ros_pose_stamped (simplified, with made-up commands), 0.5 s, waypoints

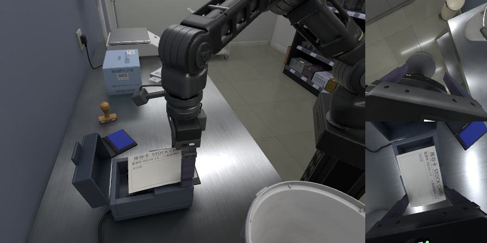R 445 -559 97, 1 -1 -100, -81 -59 0, 104. L 319 -34 272, 0 0 -100, 0 -100 0, 110. Camera 749 -423 468, -73 -32 -60, -41 91 1
right_pose: {position: {x: 0.4454, y: -0.5594, z: 0.0968}, orientation: {x: 0.892, y: -0.452, z: 0.006, w: 0.005}}
right_gripper: {position: 0.1038}
left_pose: {position: {x: 0.3189, y: -0.0342, z: 0.2722}, orientation: {x: 1.000, y: 0.001, z: 0.001, w: 0.000}}
left_gripper: {position: 0.1100}

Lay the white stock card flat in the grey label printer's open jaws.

right_pose: {position: {x: 0.4455, y: -0.5592, z: 0.0969}, orientation: {x: 0.892, y: -0.452, z: 0.007, w: 0.005}}
right_gripper: {position: 0.1098}
left_pose: {position: {x: 0.3192, y: -0.0342, z: 0.2721}, orientation: {x: 1.000, y: 0.001, z: 0.001, w: 0.001}}
